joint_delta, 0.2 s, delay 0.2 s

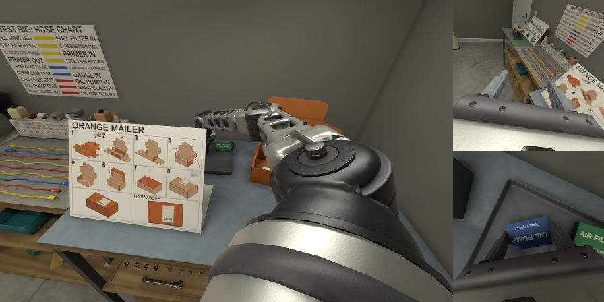R joints 62 62 -81 45 86 -44 12, 523 -629 882, 40 -21 -89, -47 -88 0, 78. L joints 55 12 -45 125 4 -100 45, 503 33 1212, 93 -16 -34, -17 -99 1, 80. Torso joints 480. Base. Head -62 36. Camera 81 -77 1369, 38 -72 -58, -88 -47 0

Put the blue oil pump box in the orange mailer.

R532531505548474461524494 B500500500 E500500
